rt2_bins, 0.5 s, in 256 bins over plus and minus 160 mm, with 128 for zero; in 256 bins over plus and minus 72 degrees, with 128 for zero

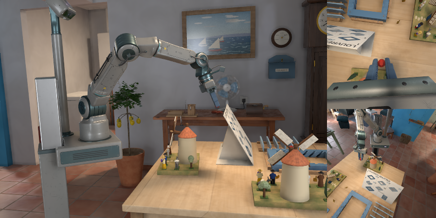R 617 -242 1137, 35 -11 -93, -34 -94 -1, 17. Base. Camera -125 -1561 1347, 33 93 -15, 94 -34 -4

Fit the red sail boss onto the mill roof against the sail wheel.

0 128 128 128 128 128 128 255 15 118 147
